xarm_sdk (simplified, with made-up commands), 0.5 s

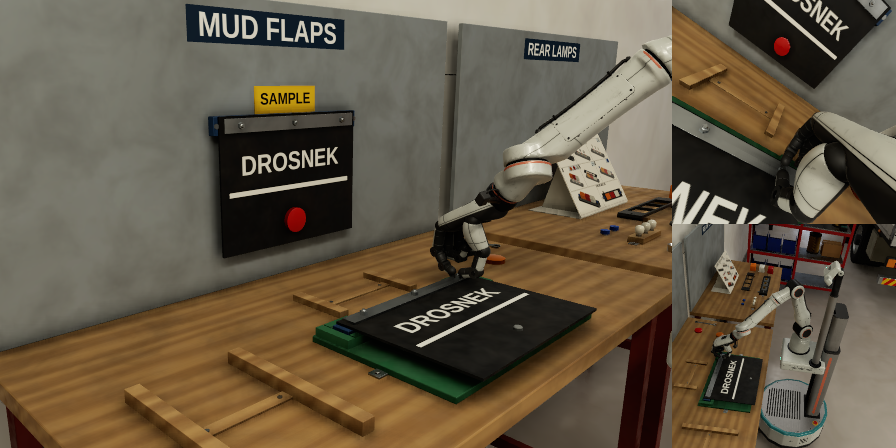R 595 232 43, 1 0 -100, 99 -10 1, 0, tips 24 49 154, 26 79 157, 9 62 105, -14 57 94, -31 56 85. Base. Camera -100 1319 460, 68 -70 -23, -71 -70 1
arm.set_servo_cartesian([594.6, 232.4, 42.8, 179.5, -0.3, 84.2])
arm.set_gripper_position(0)
arm.move_thumb(24.1, 48.7, 154.3)
arm.move_index(25.9, 78.6, 157.2)
arm.move_middle(9.3, 61.6, 105.0)
arm.move_ring(-13.9, 57.1, 93.6)
arm.move_little(-30.6, 55.8, 84.5)
base.move(0.0, 0.0, 0.0)

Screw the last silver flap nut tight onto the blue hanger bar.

arm.set_servo_cartesian([593.6, 231.6, 42.1, 179.6, -0.2, 78.9])
arm.set_gripper_position(3)
arm.move_thumb(28.3, 80.0, 136.3)
arm.move_index(32.3, 49.2, 135.6)
arm.move_middle(9.3, 60.6, 100.0)
arm.move_ring(-13.9, 57.1, 89.6)
arm.move_little(-29.6, 56.8, 80.5)
base.move(0.2, 0.1, 0.0)
